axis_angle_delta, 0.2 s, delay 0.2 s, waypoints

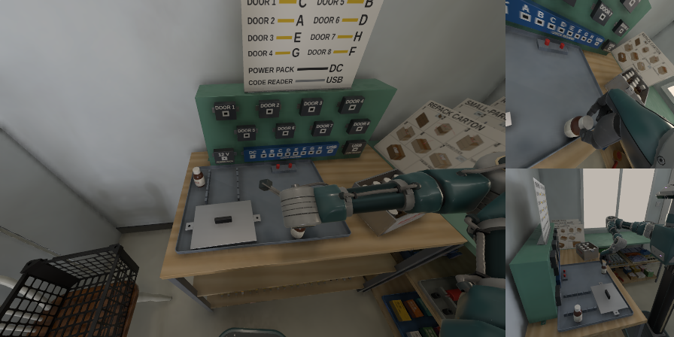R 415 -141 101, 0 -1 -100, 76 -65 0, 14, tips 15 26 124, 15 67 126, 6 44 74, -10 40 66, -21 39 60. Base. Camera 136 0 579, 72 3 -69, 4 -100 0

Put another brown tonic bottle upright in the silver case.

position: 0.0 0.0 0.0; rotation: -0.21 0.68 -0.70 0.4; gripper: 0.0; thumb: 0.0 0.3 0.0; index: 0.0 -0.6 -0.1; middle: 0.1 0.0 -0.1; ring: 0.0 0.0 0.0; little: 0.0 0.1 -0.1
base: -0.1 0.0 0.0
